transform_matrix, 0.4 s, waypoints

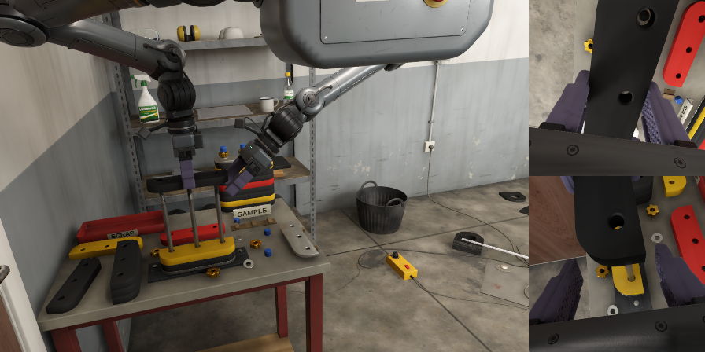R 295 207 227, -1 76 -65, 100 1 0, 76. L 293 307 254, -1 0 -100, 100 1 -1, 53. Base. Camera -571 305 573, 91 -20 -36, -24 -97 -5
right matrix: -0.007 1.000 -0.008 0.295 0.650 0.011 0.760 0.207 0.760 -0.001 -0.650 0.227; gripper: 0.076
left matrix: -0.011 1.000 -0.005 0.293 1.000 0.011 0.002 0.307 0.002 -0.005 -1.000 0.254; gripper: 0.053
base: 0.000 0.000 0.000

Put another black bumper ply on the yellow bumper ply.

right matrix: -0.007 1.000 -0.008 0.295 0.650 0.011 0.760 0.207 0.760 0.000 -0.650 0.227
left matrix: -0.011 1.000 -0.004 0.294 1.000 0.011 0.002 0.307 0.002 -0.004 -1.000 0.245; gripper: 0.043
